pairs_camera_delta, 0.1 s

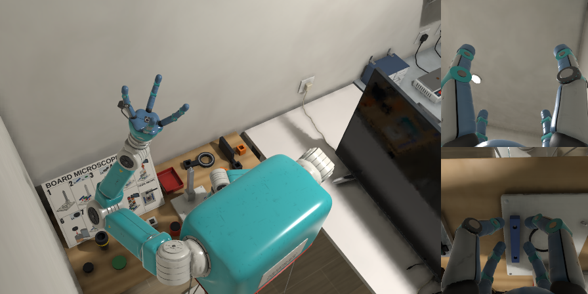R -17 257 1826, -6 61 79, -97 -23 10, 42, tips 0 -27 123, 28 0 123, 0 28 123, -28 0 123. L -151 -112 1026, 38 -61 -69, -92 -25 -29, 126, tips 0 73 123, 73 0 123, 0 -73 123, -73 0 123. Base. Camera 2414, 8 -61 -79

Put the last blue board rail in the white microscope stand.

R: position x=+1 y=-14 z=-18 grip=-1 thumb thumb_x=+0 thumb_y=-1 thumb_z=+0 index index_x=+1 index_y=+0 index_z=+0 middle middle_x=+0 middle_y=+0 middle_z=+0 ring ring_x=+0 ring_y=+0 ring_z=-1 | L: position x=+2 y=-13 z=-18 rotation rx=+0.1 ry=+0.0 rz=+0.1 | base forward=+0 left=+0 turn_left=+0.0
